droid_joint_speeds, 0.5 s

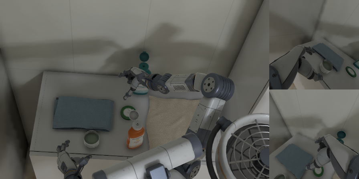R joints -18 136 -18 114 126 9 54, 481 -315 197, 33 51 -79, 85 -53 1, 63, tips 15 -6 124, 15 100 125, 6 44 74, -10 40 66, -21 39 60. L joints 38 42 -72 127 -2 -55 127, 420 -27 97, 24 -78 -58, -96 -29 0, 88, tips 15 4 124, 24 -98 126, 6 -98 125, -10 -40 66, -22 -39 60. Torso joints 548. Camera -162 386 1625, 35 -42 -83, -69 -72 8

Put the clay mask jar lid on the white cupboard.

[0.10, 0.00, 0.05, -0.01, 0.04, -0.14, -0.01, 0.33, 0.000, -0.003, 0.000, 0.000, 0.003, 0.000, 0.000, 0.000, 0.000, 0.000, 0.000, 0.000, 0.000, 0.000, 0.000, 0.00, 0.00, 0.00, 0.01, 0.01, 0.00, 0.00, 0.09, 0.000, 0.000, 0.000, 0.000, 0.000, 0.000, 0.000, 0.000, 0.000, 0.000, 0.000, 0.000, 0.000, 0.000, 0.000, -0.002]
